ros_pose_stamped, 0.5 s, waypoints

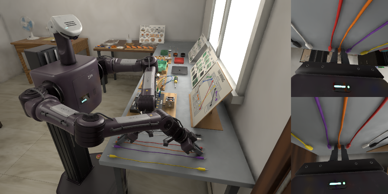R 720 37 17, 66 26 -71, -36 93 0, 10. L 329 -46 16, -66 -26 -71, 36 -93 1, 10. Base. Camera 711 -588 657, -34 79 -50, 92 39 -1
right_pose: {position: {x: 0.7203, y: 0.0371, z: 0.0171}, orientation: {x: -0.167, y: 0.909, z: 0.072, w: 0.376}}
right_gripper: {position: 0.0098}
left_pose: {position: {x: 0.3290, y: -0.0464, z: 0.0165}, orientation: {x: 0.908, y: 0.170, z: -0.376, w: 0.073}}
left_gripper: {position: 0.0099}
base: {forward: 0.0000, left: 0.0000, turn_left: 0.000}

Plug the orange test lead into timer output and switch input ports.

right_pose: {position: {x: 0.7027, y: 0.0040, z: 0.0952}, orientation: {x: 0.058, y: 0.925, z: 0.228, w: 0.300}}
right_gripper: {position: 0.0000}
left_pose: {position: {x: 0.3314, y: -0.0117, z: 0.0932}, orientation: {x: 0.941, y: 0.078, z: -0.248, w: 0.218}}
left_gripper: {position: 0.0000}
